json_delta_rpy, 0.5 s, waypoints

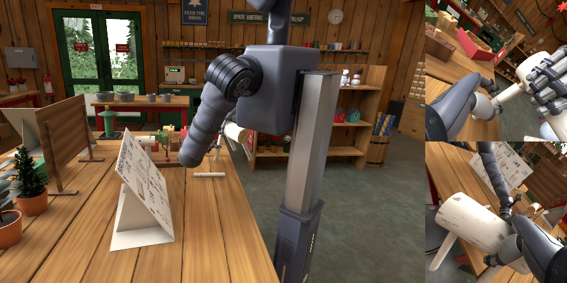R 392 -212 174, -5 -1 -100, 20 98 -2, 68, tips 16 6 125, 20 95 126, 4 83 126, -13 86 122, -27 103 103. L 448 -195 87, -50 -84 -22, -87 50 6, 17, tips 15 -30 124, 24 -62 125, 6 -62 125, -10 -43 56, -22 -42 51. Base. Camera -374 806 562, 62 -72 -33, -75 -66 2

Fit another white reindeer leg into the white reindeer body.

{"right": {"position": {"x": 0.2, "y": 1.0, "z": -15.0}, "rotation": {"roll": 0.4, "pitch": 6.2, "yaw": 0.3}, "grip": 0.56, "thumb": {"thumb_x": 3.0, "thumb_y": 38.1, "thumb_z": -4.0}, "index": {"index_x": 0.2, "index_y": -20.8, "index_z": 1.8}, "middle": {"middle_x": 0.4, "middle_y": -13.1, "middle_z": -3.1}, "ring": {"ring_x": 0.1, "ring_y": -1.4, "ring_z": 0.0}, "little": {"little_x": -0.5, "little_y": -0.2, "little_z": -0.3}}, "left": {"position": {"x": -0.5, "y": 0.0, "z": -3.4}, "rotation": {"roll": 1.4, "pitch": -0.2, "yaw": 0.0}, "grip": 0.03, "thumb": {"thumb_x": 0.7, "thumb_y": -7.2, "thumb_z": -1.5}, "index": {"index_x": -0.5, "index_y": 3.2, "index_z": -0.9}, "middle": {"middle_x": -0.2, "middle_y": 4.5, "middle_z": -1.7}, "ring": {"ring_x": -0.3, "ring_y": 0.5, "ring_z": -0.2}, "little": {"little_x": 0.9, "little_y": 1.3, "little_z": 1.1}}, "base": {"forward": 0.1, "left": 0.0, "turn_left": 0.0}}
